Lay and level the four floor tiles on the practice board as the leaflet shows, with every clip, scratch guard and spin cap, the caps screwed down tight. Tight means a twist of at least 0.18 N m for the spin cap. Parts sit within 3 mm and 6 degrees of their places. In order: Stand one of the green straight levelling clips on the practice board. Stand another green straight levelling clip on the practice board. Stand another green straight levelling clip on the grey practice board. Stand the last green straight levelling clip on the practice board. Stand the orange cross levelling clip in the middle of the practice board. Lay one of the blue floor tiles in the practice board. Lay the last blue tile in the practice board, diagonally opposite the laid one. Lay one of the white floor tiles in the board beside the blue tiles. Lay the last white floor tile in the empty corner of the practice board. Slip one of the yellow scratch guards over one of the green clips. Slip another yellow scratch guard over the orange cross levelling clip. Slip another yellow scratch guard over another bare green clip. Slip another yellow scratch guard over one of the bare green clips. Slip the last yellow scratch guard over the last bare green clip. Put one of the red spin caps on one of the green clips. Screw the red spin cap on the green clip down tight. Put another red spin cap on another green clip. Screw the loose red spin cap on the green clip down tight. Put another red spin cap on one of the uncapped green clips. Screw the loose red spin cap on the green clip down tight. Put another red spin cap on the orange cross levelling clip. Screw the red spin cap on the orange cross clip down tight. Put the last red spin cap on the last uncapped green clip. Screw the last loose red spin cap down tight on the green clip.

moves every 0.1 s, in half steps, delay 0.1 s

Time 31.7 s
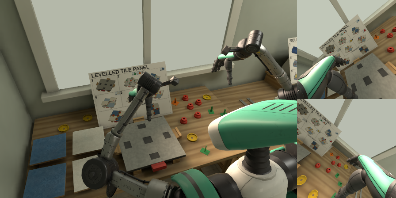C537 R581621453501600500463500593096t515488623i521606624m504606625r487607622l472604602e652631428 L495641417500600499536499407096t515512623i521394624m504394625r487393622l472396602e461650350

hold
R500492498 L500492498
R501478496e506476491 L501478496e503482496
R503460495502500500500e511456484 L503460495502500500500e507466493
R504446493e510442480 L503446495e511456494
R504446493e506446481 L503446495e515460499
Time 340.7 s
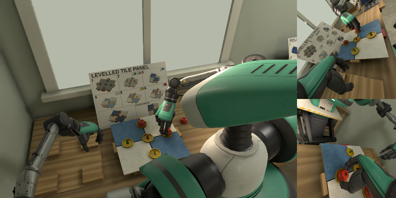C537 R522679427500600500474500403038t515520625i524573625m506572625r490541559l478541553e601607441 L443668393500600500442500419042t515482625i523425626m507425625r490460566l479460559e437614293

R500500498500390498500l501498504
R500500500502390498500r500500502l501498503e409492486
R500500500502390498500l501499503
R500498500502390498500r500500502e429480478
R502500500502390498500r500500502
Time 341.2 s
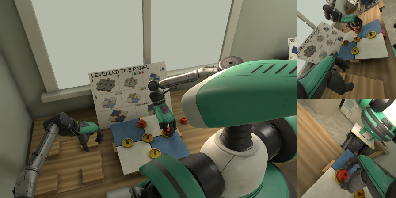C537 R522679426500600499567500426037t515521625i524573625m506573625r490540564l479538558e579606438 L443668393500600500442500419042t515482625i523425626m507425625r490460566l479460559e437614293

R502498500502390498500r500500502l500501501
R500500500504388499500
R500500502504388501500e479464484
R500500502502390500500
R502498502502390500500e506460491
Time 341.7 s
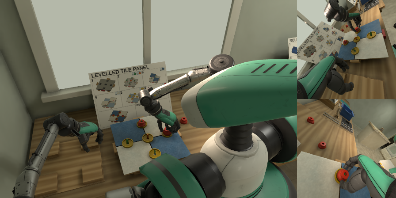C537 R522679426500600499599500517037t515521625i524573625m506573625r490540566l479539559e573600434 L443668393500600500442500419042t515482625i523425626m507425625r490460566l479460559e437614293

R502498502502390500500
R502498502502390500500
R500498500502390500500
R500498502502390500500e556466503
R500498502502392500500
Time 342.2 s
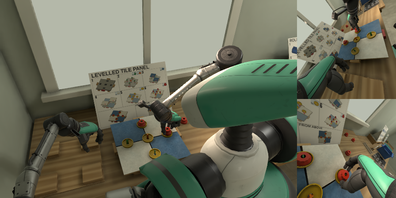C537 R522679427500600500539500592037t515521625i524573625m506573625r490540566l479539559e582591435 L443668393500600500442500419042t515482625i523425626m507425625r490460566l479460559e437614293

R500500500502392500500
R500498500500390500500
R500500498500398500500e608514511
R502498500500434502500e578524507
R502500500
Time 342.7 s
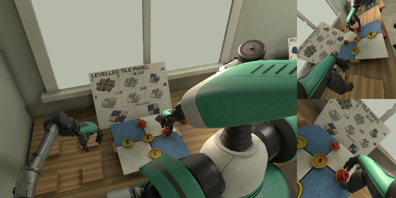C537 R522679427501600500448500586037t515521625i524573625m506573625r490540566l479539559e605591437 L443668393500600500442500419042t515482625i523425626m507425625r490460566l479460559e437614293

hold
hold
hold
R500500500500500500500
R502500500500502500500t500506500i500496500m500495500
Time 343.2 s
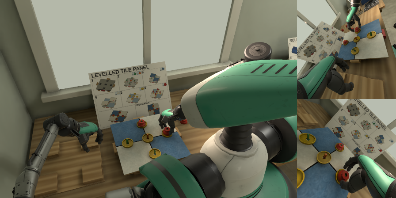C537 R522679427500600500444500583037t515521625i524573625m506573625r490540566l479539559e606591437 L443668393500600500442500419042t515482625i523425626m507425625r490460566l479460559e437614293

R500500502500504500500
R500500502500504500500i500496500m500495500
R500500500500506500500t500500499i500496500m500495500
R500500500500508500500m500495500
R500500502500508500500i500496500m500498500
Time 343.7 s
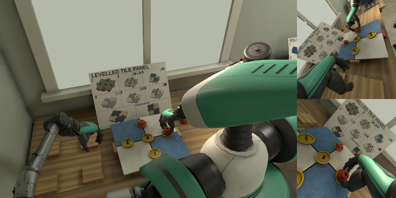C537 R522679427500600500448500585028t515524624i524567625m506566626r490540566l479539559e605591437 L443668393500600500442500419042t515482625i523425626m507425625r490460566l479460559e437614293

R500500500500532500500i500496500m500500499
R502500500500572500500t500500501i500496500
R500500498500602500500i500501500m500499500
R498502498500612500500t501507499i499499499m500496499r500500499
R500502498500614498500t501513497i499496498m500493498r500500497l500500497e408522490
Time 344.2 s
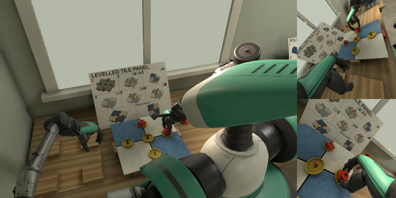C537 R522679427499600500501500600027t515523625i524564625m506566625r490540566l479539559e588594437 L443668393500600500442500419042t515482625i523425626m507425625r490460566l479460559e437614293

R502502498498612498500t501510497i499496499m500494498
R503502496498612500500t501506499i500498500m500495499r500500497e439522490
R501502496498614500500t501507499r500500497l500501498e448508486
R499502496500614500500t501508498i500497499m500494498
R499502496500612500500t501509498r500501498l500501498
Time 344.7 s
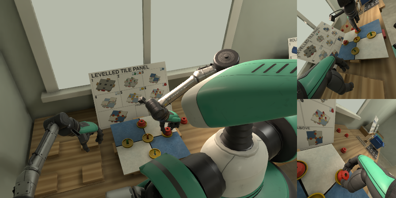C537 R523679427500600501586500551025t515525624i524563625m507566626r490540561l478540556e573598434 L443668393500600500442500419042t515482625i523425626m507425625r490460566l479460559e437613293

R500502498498612502500t501510498i499496499m499492497r500501498
R500502500498612502500t501511497i499496499l500500498e510524510
R500502500498612502500t502512497i499495499r499501498
R498502500500612502500t502513497m500491497l500501498
R498502500500614502500t502514497i499494499r500501498
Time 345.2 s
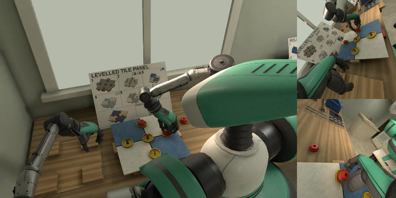C537 R523679426501600500589499455024t515526624i524563625m506566625r490542559l478540553e576605437 L443668393500600500442500419042t515482625i523425626m507425625r490460566l479460559e437614293

R498502500500614502500
R500502502499612504500
R499502504499612504500
R497502504500614502500t501514496i499494498m499490497r499501499l500500499
R499502504502614502500
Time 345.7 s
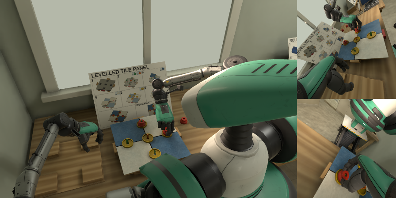C537 R522679426501600499508499400024t515526624i524563625m507566625r490542557l478542552e596607441 L443668393500600500442500419042t515482625i523425626m507425625r490460566l479460559e437614293

R499502504502612502500
R501502506502612502500
R501502506502608502500e579466481 Le500500502
R501502506502600502500
R499502504502586502500
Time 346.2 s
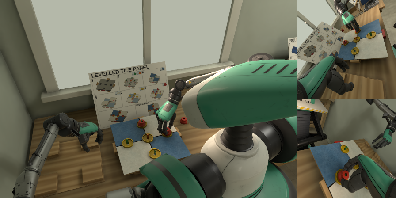C537 R522679426501600499420500439023t515526624i524563625m506566626r489543556l478542551e617600438 L443668393500600500442500419042t515482625i523425626m507425625r490460566l479460559e437614293

R501502504502554502500
hold
hold
hold
R502500502502494500500t500510497i499495498m500493497
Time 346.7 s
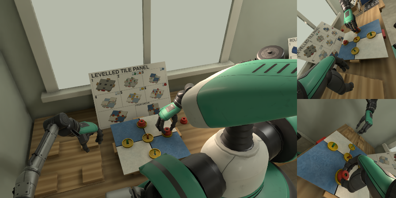C537 R522680426500600499405499468023t515526624i524563625m506566626r489543556l478542551e619594436 L443668393500600500442500419042t515482625i523425626m507425625r490460566l479460559e437614293

R502500502502488500500t500504499i500498499m500498499
R500498502502478498500t500499500i500501500m500501500
R500496500502462498500t500499500i500501500m500502500
R500498500502432498500t499498500i500502500m500503500
R500500500500406500500t499498500i500502500m500503500
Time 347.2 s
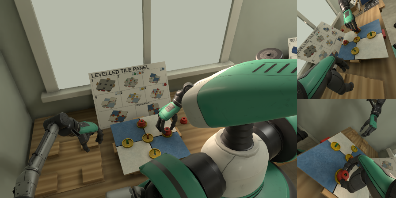C537 R522679426500600500414500449027t516524624i524565625m506567626r489543556l478542551e617600438 L443668393500600500442500419042t515482625i523425626m507425625r490460566l479460559e437614293

R500500498500392500500t500496500i500503500m500504500
R500498498500388500500t500498500i500503500
R501498496500388500500i500504500m500503500r500499502l500500501e400514509
R501500496500388498500i500504500r500498504l501498503
R500500498500388498500r500498506l501498506
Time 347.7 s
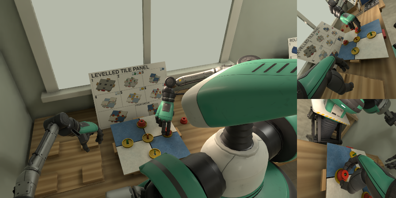C537 R522679426499600500494500400035t515521624i524570625m506572626r490543557l478541552e596607441 L443668393500600500442500419042t515482625i523425626m507425625r490460566l479460559e437614293

R500498500500390498500r500500504l501499503
R502500498502390498500r500500503l500500502e418494484
R502500498502388498500r500500502l500500502
R502500500502388498500
R500498500502390498500r500500502
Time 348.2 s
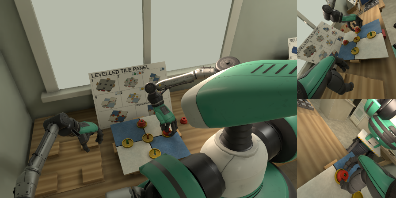C537 R522679426500600499581500441036t515521624i524572625m506573626r490541563l478540557e577607437 L443668393500600500442500419042t515482625i523425626m507425625r490460566l479460559e437615293

R500498502504390501500l501500502e465460479
R502498502504388501500e474450478
R502498502502388498500r500499501
R500500500502390498500e506462491
R502500502502390498500
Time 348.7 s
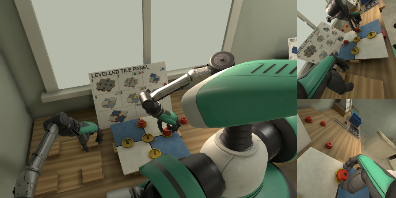C537 R522679426500600499593500536036t515521624i524572625m506573626r490541565l479539559e573597433 L443668393500600500442500419042t515482625i523425626m507425625r490460566l479460559e437614293

R502498502502390500500
R500498500500390500500
R500498500500392500500e561486512
R500498500502392500500
R500500502502392500500
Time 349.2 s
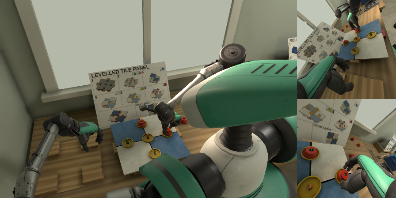C537 R522679427500600500520500598036t515521624i524572625m506573626r490540566l479539559e587591436 L443668393500600500442500419042t515482625i523425626m507425625r490460566l479460559e437615293

R500500500500390500500
R500498500500398500500
R502498500500434502500
hold
hold
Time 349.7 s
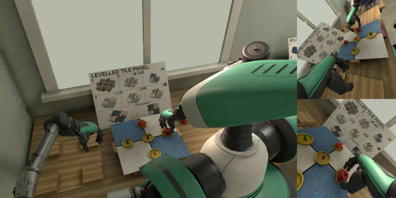C537 R522679427500600500444500583036t515521624i524572625m506573626r490540566l479539559e606591437 L443668393500600500442500419042t515482625i523425626m507425625r490460566l479460559e437615293

R498500500
R498500500500500500500
hold
R502500500500502500500t500504501i500495500m500494500
R500502500500504500500
